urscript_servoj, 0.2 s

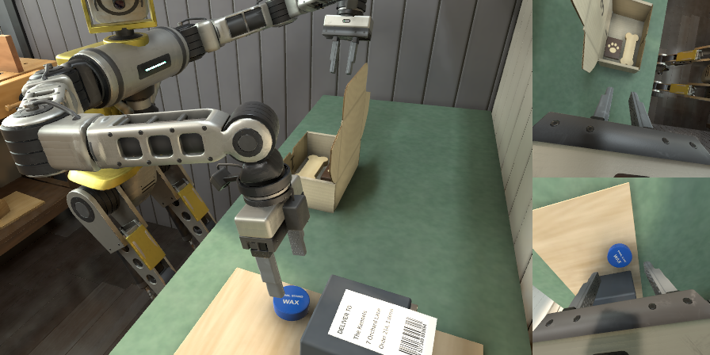R joints 97 46 -92 65 -90 83 -162, 590 -350 92, 20 1 -98, -1 100 0, 77. L joints 106 47 -86 77 -61 94 -55, 502 218 211, 0 -42 -91, -100 0 0, 29. Torso joints 352. Base. Camera 751 -729 492, -38 77 -52, 91 42 -4
servoj([1.6938, 0.8074, -1.6118, 1.1307, -1.5743, 1.4532, -2.8216]) # right
rq_move(77) # right
servoj([1.8570, 0.8281, -1.5014, 1.3372, -1.0710, 1.6457, -0.9602]) # left
rq_move(188) # left
set_torso([0.352])
set_base([0.000, 0.000, 0.0000])

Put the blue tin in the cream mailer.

servoj([1.6553, 0.8092, -1.6198, 1.1386, -1.5921, 1.4049, -2.8143]) # right
set_base([0.000, 0.000, 0.0001])
